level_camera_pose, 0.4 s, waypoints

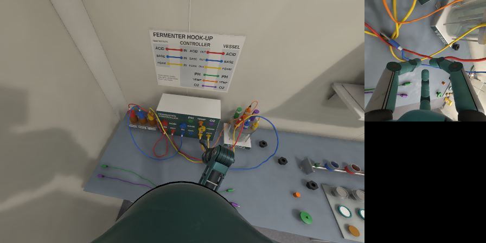R 200 685 295, 50 79 35, 86 -49 -12, 21, tips 0 -19 153, 17 10 152, -16 9 152. Base. Camera 815, 0 79 61, 100 0 0
R550671324550579535586451488021t500500500i500500500m500500500 B500500500

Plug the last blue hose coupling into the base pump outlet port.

R547675325536590523592471473021
